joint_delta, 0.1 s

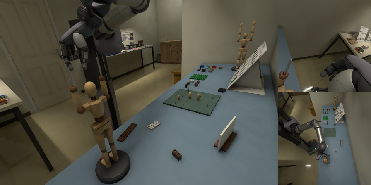R joints 107 14 -89 90 39 -65 88, 191 -606 1086, 3 -23 -97, -100 -5 -2, 15, tips 12 20 105, 12 59 105, 6 37 62, -8 34 55. Torso joints 828. Base. Camera 432 -922 1143, -22 89 -40, 98 19 -12

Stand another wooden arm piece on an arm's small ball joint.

R551393558638484631419501t500500500i500500500m500500500r500500500 B500500500
